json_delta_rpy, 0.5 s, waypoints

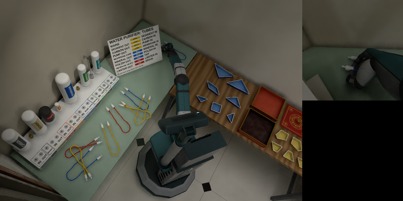R 867 -232 -1, 63 34 -70, 47 -88 0, 2, tips 18 34 106, 18 57 108, 6 44 65. Base. Camera -260 534 1580, 38 -26 -89, -37 -92 11

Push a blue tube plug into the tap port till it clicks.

{"arm": {"position": {"x": 0.0, "y": 0.0, "z": 40.0}, "rotation": {"roll": -4.3, "pitch": -13.7, "yaw": 0.5}, "grip": 0.00, "thumb": {"thumb_x": 2.1, "thumb_y": 16.3, "thumb_z": -9.3}, "index": {"index_x": 2.9, "index_y": -15.4, "index_z": -10.0}, "middle": {"middle_x": 0.0, "middle_y": 0.5, "middle_z": -1.7}}, "base": {"forward": -0.2, "left": 0.0, "turn_left": 0.0}}
